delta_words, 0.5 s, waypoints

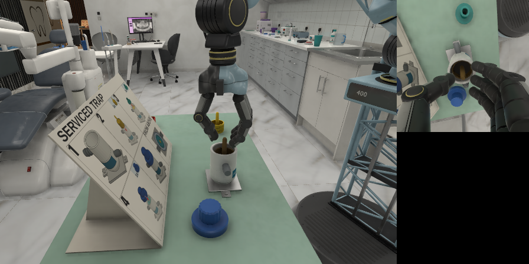R 63 274 542, 6 100 -1, 98 -6 -21, 29, tips 0 -28 176, 30 25 178, 0 25 178, -30 25 178. Camera 1245, 0 45 89, 100 1 0

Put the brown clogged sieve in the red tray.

R down 20 away 1 tipaway 0t500500500i500500500m500500500r500500500
